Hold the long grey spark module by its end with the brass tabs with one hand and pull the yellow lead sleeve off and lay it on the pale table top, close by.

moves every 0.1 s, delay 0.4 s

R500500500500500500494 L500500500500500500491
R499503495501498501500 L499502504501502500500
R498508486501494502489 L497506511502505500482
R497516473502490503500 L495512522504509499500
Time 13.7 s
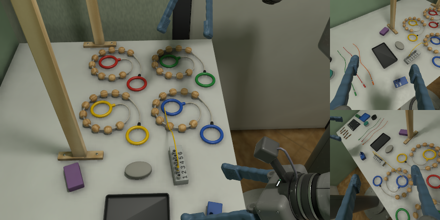C549 R510626422476568430417523551124e586632494 L516634314433566535559518579124e609608226

R495524460503485504494 L492518531505513499491
R494531451504483505500e469501493 L491523539507515499500
R493536446505481506494e464503489 L490527542507517499490
R493540445504481507500e463506484 L490530543508517499500
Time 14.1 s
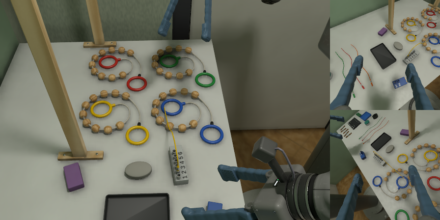C549 R509627419478568430415522548113e585632494 L515635316435566537561517577106e608608227

R494542445504480507494e463508480 L491532543508517499491e478512515
R495539453503483506500 L492529540507515499500e468483505
R496531464503487505500 L494524529505512500500e459451494
R497525474502490503500 L495518520504509500500e454430491
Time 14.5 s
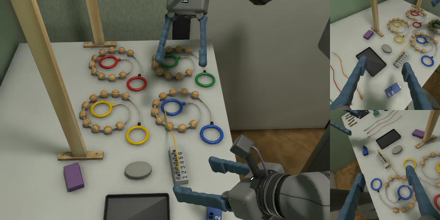C549 R507637403488571430406515531101e576632492 L512643329443563553574511566087e603614231

R498521479502492503500 L497517512503507499500e454426496
R498521480502492503495 L497517510503507499491e454430506
R499523480502491503500 L497519511503508499500e448429518
R499528480502489504500 L497522512504510499500
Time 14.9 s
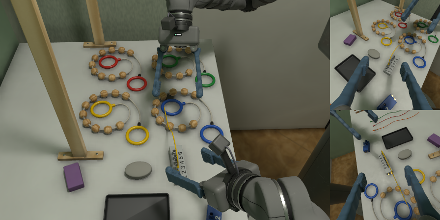C549 R506650388497573432401508513095e565634486 L509652342454559566584506553078e593612234

R499531480503488504494 L496524512504511499491e440435544
R499531483503488504500 L496523509503511499500e450454545
R500528487502489503500 L497521507503510499500e464476537
R500520493501493503500 L500515505e479491524
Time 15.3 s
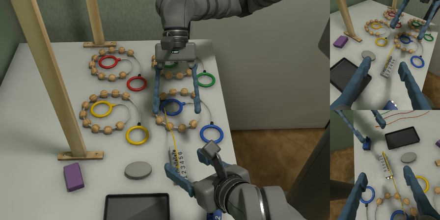C549 R505657381502575434400505502090e560636481 L508658346460556572589503546069e578589234

Le490498512
R500503499501499501500
hold
R500500500
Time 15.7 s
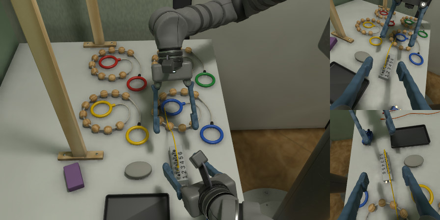C549 R505668376508577436401501489084e555638476 L507666350470553579594501535060e560572248

hold
R501504499 L500501501
R501514496 L499503501e500505500
R501525492499500500495 L499506503e500509499
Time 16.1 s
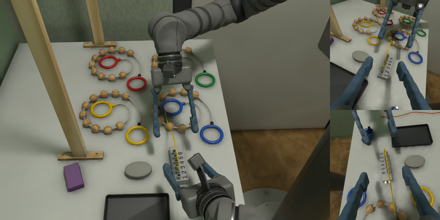C549 R505669375508577437401500487084e555638476 L507667350471553580594500534060e558571251

R501533490 L499508504e500513500
R501536490500500500481 L499511506500500500496e500516500
R501534491 L498512506e500517501
R501529492500500500468 L498513507500500500488e499518502
R501522494 L497512507e499517503
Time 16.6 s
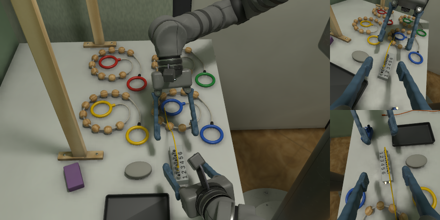C549 R505673374508577437401500487084e556639475 L507668350471553580594500534060e558572251

R501515496500500500492 L497512508500500500492e499517503
L497511507e499516503
R500503499501501500486 L498510506500500500493e500515503
L498509505e500513502
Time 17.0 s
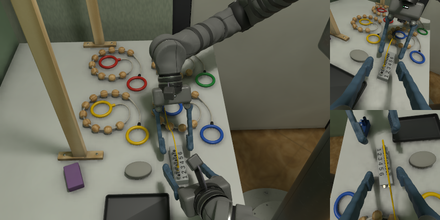C549 R505684371509577437401500486052e558643471 L506671352472553580594500533050e558578251

R500500500500500500490 L498508505500500500492e500512502
R500500500500500501490 L498506505
R500500500500500500490 L498505504500500500493
L500503503
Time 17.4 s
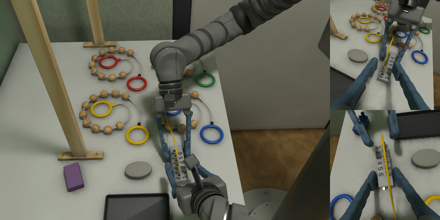C549 R506688370509577437401500487034e559645469 L505675355472553580594500533035e557583253

R500503500500500500500 L499502502500499500494
R500506500
R501510501 L500501501500500500486
R501514501 L500500500
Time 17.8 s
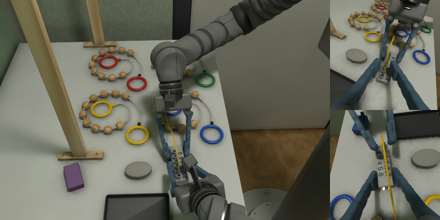C549 R506688370508577437401500487034e560645469 L505678357472553580594500533020e557586253

R501516501
hold
hold
hold
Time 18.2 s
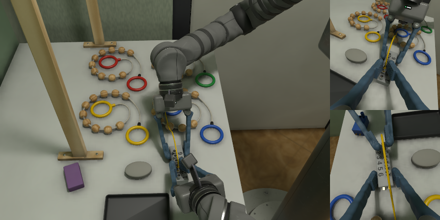C549 R506688370509577437401500487034e560645469 L505678357471553580594500534006e557587253

L500499500e502502498
L500497500
L500496500
L500494501
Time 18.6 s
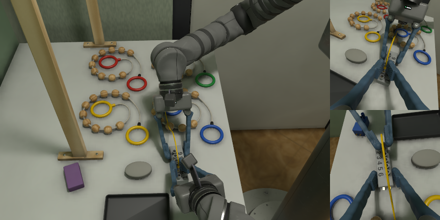C549 R506688370508576436401500487034e560645470 L505678357472553580594501533005e557587254

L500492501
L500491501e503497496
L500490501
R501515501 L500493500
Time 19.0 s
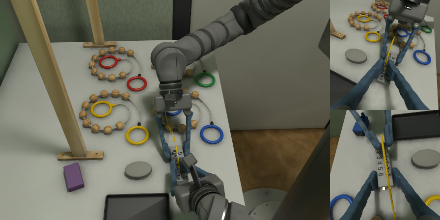C549 R506688370508576435401499487034e560645470 L505678357472553580594501533005e558588253

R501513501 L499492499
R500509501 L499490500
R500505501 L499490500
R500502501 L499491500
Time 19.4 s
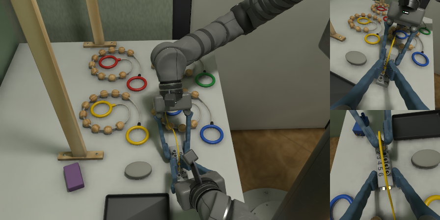C549 R506688370508576435401500487034e560645469 L505675357472553580594500533007e558586252

R500501501
hold
L500499500
hold
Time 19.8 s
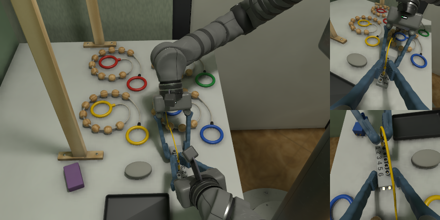C549 R506688370508576436401500487034e560645470 L505672357472553580594500533005e558584251

hold
R500501500501500500532 L502499500
L504499499
L508498499
R500500500 L511497498
R500498500 L515497497496500498500
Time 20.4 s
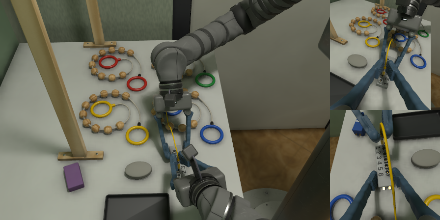C549 R506688370508576436401500487034e560645470 L505671357472553580594500533005e558583251

R500494501 L517497497492500496500
R500485504e498497503 L520499496486501494500
R500475509 L522501496481502493500
R501462519500503500500 L523504495478502492500
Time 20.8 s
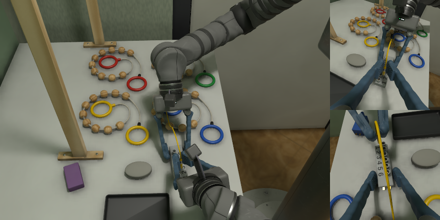C549 R506688370508577436401500487050e560645470 L507670357472553580594500533005e560583250

R504454529500506500500 L522507494476502491500
R507452540499510500500e520480537 L520511494476502491500
R510457545498512499500e530481539 L517514493476502491500e474440579
R510467543498512499500e534484534 L512515494479501492500e480458569
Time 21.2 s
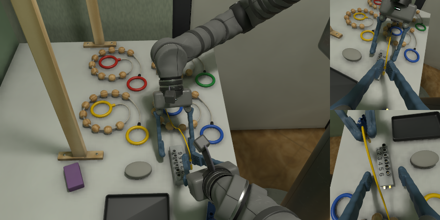C549 R506684371508577437401500487066e559644471 L513669356475564573594500533005e557573252

R509477537498510499500 L509514495482501494500e487474554
R508483532499509500500 L506512496485501495500e491486541
R508486532499508500500 L505512497486501495500e493494534
R511485539499510500500 L505515497484501494500e492504528
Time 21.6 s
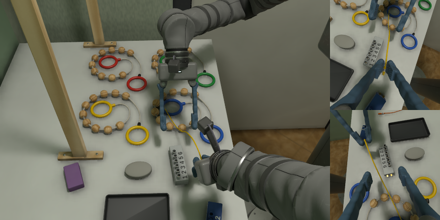C549 R507669383502577436400499497066e564637482 L520673354484583554595499531005e548553271

R512486545499512500500 L505519497481501492500e490516523
R512488544499512500500 L505521497478501491500e489525520
R509492535499510500500 L505520498477501491500e489531522
R505496521 L503518498477502491500e489533524
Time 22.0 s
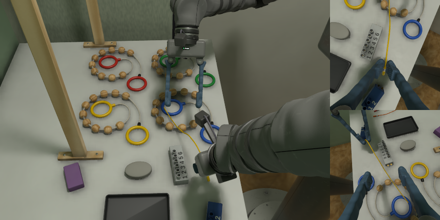C549 R510662395494575435400500508066e575633491 L522677352490592537595498530005e544546286

L502515498478502492500e491533526
L502513498481502493500e493531523
L502510498485501495500e495527517
L501508498e497521508
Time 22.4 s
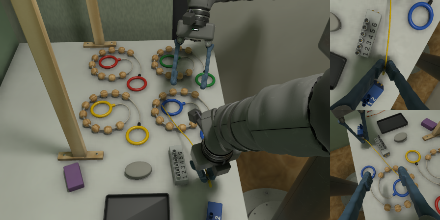C549 R514657409485574435402500522066e591629496 L524684351499599515595496530005e541553293

R500500500 L500506499e499515501
Le500509498
L500502500
hold
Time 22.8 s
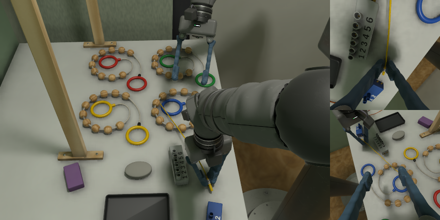C549 R515657411484574435403500524066e594629497 L525688351508599492596494529005e538564301

hold
L500500500499500500500
hold
hold
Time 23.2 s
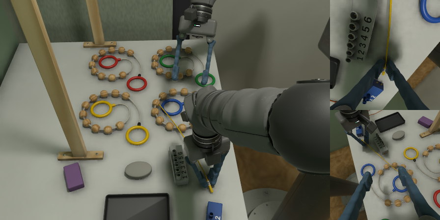C549 R515657411484574435403500524066e594629497 L525690351509599489596494529005e538567301

L500500500500500500510
L500500500500500500509
hold
hold
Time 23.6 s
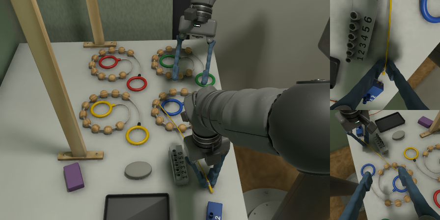C549 R515657411484574435403500524066e594629497 L525690351509599488596495529005e538568301

hold
hold
L500500500500500500505
L500499500
L500498500e500503494
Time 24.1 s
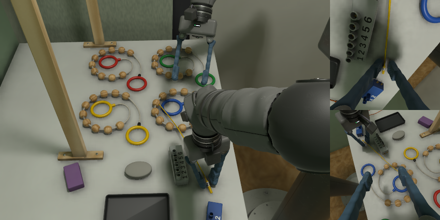C549 R515657411484574435403500524066e594629497 L525690351509599488596495529015e538568301

L500494500e501503490
L500489499e501501488
L500482499503499501500e503496480
L501474499506498503500e505492467
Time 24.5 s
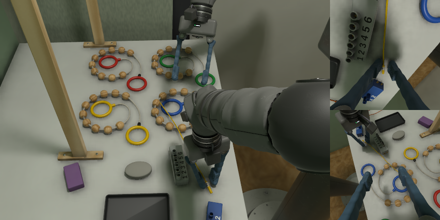C549 R515657411484574435403500524066e594629497 L525690351509599488596495529015e538567301

L502468497511496505500e510494449
L502464495515494508507e517497435
L503464493518493509500e523496428
L505464490520492510514
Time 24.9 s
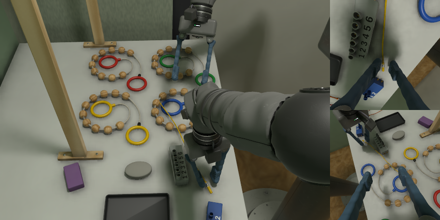C549 R515657411484574435403500524066e594629497 L525687350509599488596495529020e538568297

L507466487520493510500
L509468484520493510522
L511472481520493510500
L512475479521492510508
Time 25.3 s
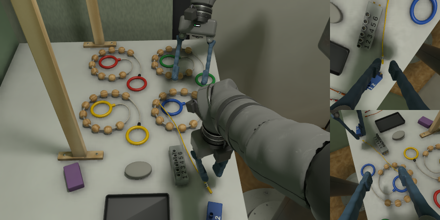C549 R515657411484574435403500524066e594629497 L526675349501600504594498534020e543566278

L512480480519493509500
L510485483515494507500
L507491489510496505500
R500500500 L503496494
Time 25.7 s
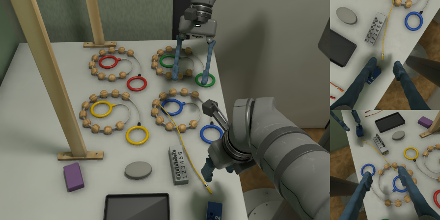C549 R515657411484574435403500524066e594629497 L528664344488596526591500541042e555565255

hold
hold
hold
hold
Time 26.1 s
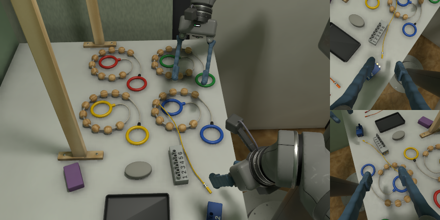C549 R515657411484574435403500524066e594629497 L532658338477588542588500548050e572570237

hold
hold
hold
hold
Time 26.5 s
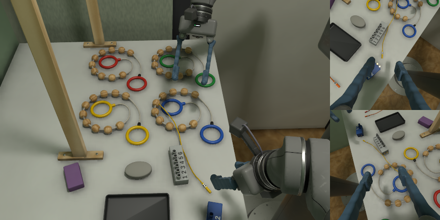C549 R515657411484574435403500524066e594629497 L532658337475587544587500549050e573571236

hold
hold
hold
hold
